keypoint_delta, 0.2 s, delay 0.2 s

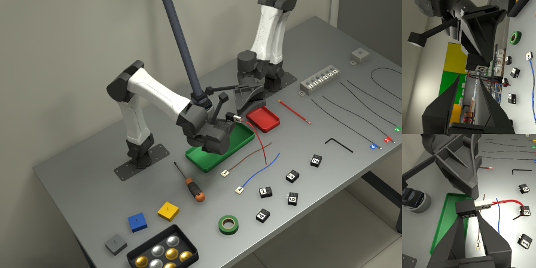R -37 1258 1247, 47 65 60, 83 -8 -56, 27. L -5 1238 1274, 7 -7 -99, 7 100 -7, 35. Camera 1441, -7 72 69, 99 10 0

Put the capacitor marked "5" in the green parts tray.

R500500501507502493491503505 L530472513498556510458528489
